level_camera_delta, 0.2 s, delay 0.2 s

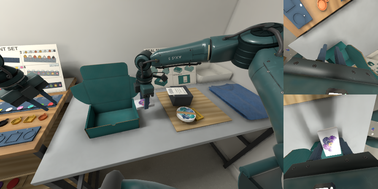R 12 343 385, 0 100 0, 30 0 -95, 53. L -376 287 310, 13 96 23, 49 -27 83, 26. Base. Camera 461, 0 61 79, 100 0 0

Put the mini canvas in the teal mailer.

R392512481500505501492 L500501500 B500500500
